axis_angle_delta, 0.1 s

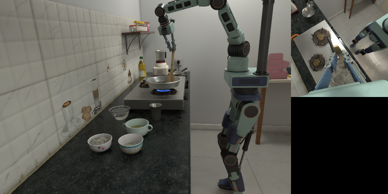R 474 -27 393, -21 -39 -90, -94 33 8, 20. Base. Camera 333 1489 501, 22 -93 -29, -97 -21 -6

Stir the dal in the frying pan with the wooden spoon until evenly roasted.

position: -0.2 2.6 -0.8; rotation: 0.91 -0.07 -0.41 6.1; gripper: 0.0
base: 0.0 0.0 0.0
